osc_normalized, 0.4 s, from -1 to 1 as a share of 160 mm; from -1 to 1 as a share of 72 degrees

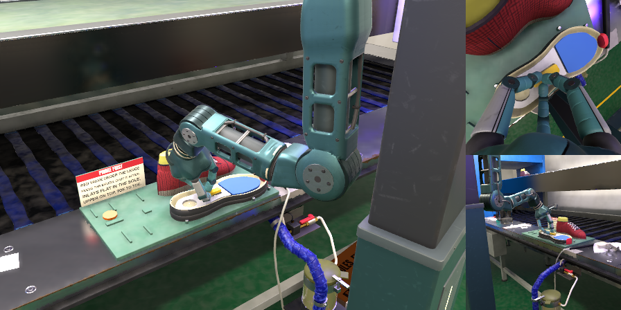R 385 -56 855, 4 -45 -89, -96 -27 9, 5, tips 0 -11 153, 4 2 151, -14 8 152. Base. Camera -250 583 1400, 58 -68 -45, -76 -65 0

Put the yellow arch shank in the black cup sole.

[0.005, -0.002, -0.020, 0.034, 0.053, 0.008, 1.00, 0.000, 0.000, 0.000, 0.000, 0.000, 0.000, 0.000, 0.000, 0.000, 0.000, 0.000, 0.000]
